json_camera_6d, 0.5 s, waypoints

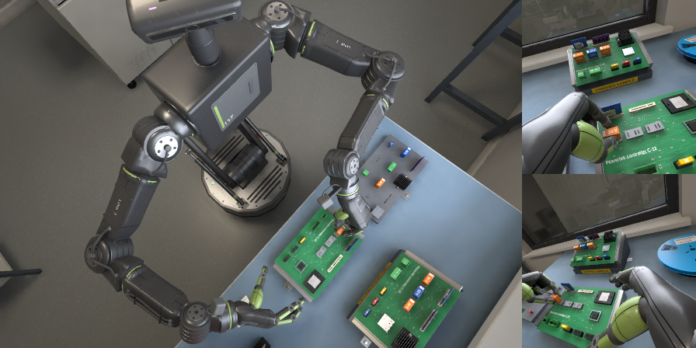R 53 285 684, 58 -48 65, 76 61 -23, 96, tips 15 -12 123, 21 106 124, 4 106 125, -13 107 122, -28 104 102. L 224 157 754, -20 58 79, -80 -56 22, 0, tips 15 -36 123, 16 -56 125, 6 -45 63, -10 -42 56, -22 -42 51. Base. Camera 842, -6 -28 -96
{"right": {"position": [0.053, 0.285, 0.684], "rotation": [0.286, -0.628, -0.723, 0.759, 0.609, -0.229], "gripper": 0.096, "thumb": [0.015, -0.012, 0.123], "index": [0.021, 0.106, 0.124], "middle": [0.004, 0.106, 0.125], "ring": [-0.013, 0.107, 0.122], "little": [-0.028, 0.104, 0.102]}, "left": {"position": [0.224, 0.157, 0.754], "rotation": [-0.573, 0.586, -0.573, -0.796, -0.564, 0.219], "gripper": 0.000, "thumb": [0.015, -0.036, 0.123], "index": [0.016, -0.056, 0.125], "middle": [0.006, -0.045, 0.063], "ring": [-0.010, -0.042, 0.056], "little": [-0.022, -0.042, 0.051]}, "base": [0.000, 0.000, 0.000]}

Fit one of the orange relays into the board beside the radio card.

{"right": {"position": [0.053, 0.285, 0.684], "rotation": [0.286, -0.628, -0.724, 0.760, 0.609, -0.228], "gripper": 0.096, "thumb": [0.015, -0.012, 0.123], "index": [0.021, 0.106, 0.124], "middle": [0.004, 0.106, 0.125], "ring": [-0.013, 0.107, 0.122], "little": [-0.028, 0.104, 0.102]}, "left": {"position": [0.224, 0.159, 0.766], "rotation": [-0.573, 0.592, -0.567, -0.796, -0.565, 0.215], "gripper": 0.000, "thumb": [0.020, -0.073, 0.103], "index": [0.024, -0.020, 0.102], "middle": [0.006, -0.045, 0.063], "ring": [-0.010, -0.042, 0.056], "little": [-0.021, -0.041, 0.052]}, "base": [0.000, 0.000, 0.000]}
